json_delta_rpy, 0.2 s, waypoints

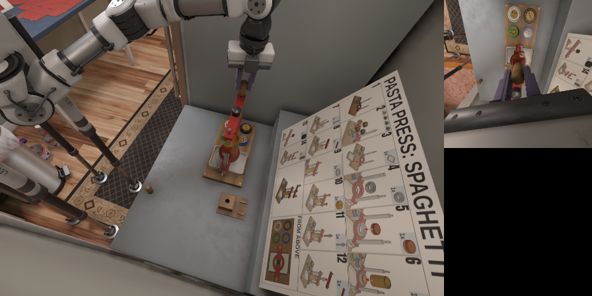R 787 235 353, -3 0 -100, 95 30 -3, 22. Camera 834 -251 753, -10 54 -84, 96 27 6

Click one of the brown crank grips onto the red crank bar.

{"arm": {"position": {"x": 0.0, "y": 0.0, "z": -8.0}, "grip": 0.08}}
